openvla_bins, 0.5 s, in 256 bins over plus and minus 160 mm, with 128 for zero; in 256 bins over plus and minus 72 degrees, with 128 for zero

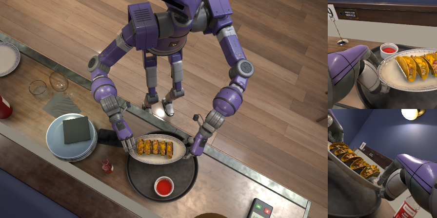R -146 176 1253, 23 85 48, 40 36 -84, 10, tips 12 28 124, 20 51 124, 4 56 125, -13 51 122. L 88 193 1282, -62 29 73, 1 -92 38, 26, tips 14 -19 124, 14 -76 125, 6 -44 67, -10 -42 59. Camera 1333, 9 -39 -92

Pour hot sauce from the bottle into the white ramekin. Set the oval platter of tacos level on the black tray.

127 129 129 128 128 128 0 128 128 128 128 128 128 128 128 128 128 128 128 130 129 129 128 128 127 27 128 127 128 128 130 127 128 128 128 128 128 128
